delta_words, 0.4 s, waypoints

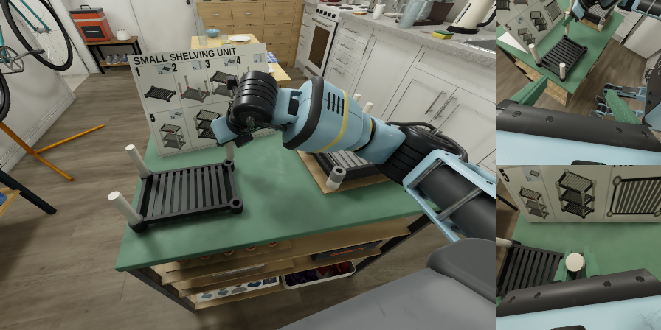R -57 325 407, -34 80 49, 83 1 56, 21. L -339 168 89, 62 66 42, 56 1 -83, 110. Base. Head -17 46. Camera 436, 0 72 69, 100 0 0

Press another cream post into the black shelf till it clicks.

R left 9 down 19 away 7 cw 1 close 21 L right 0 B500500500
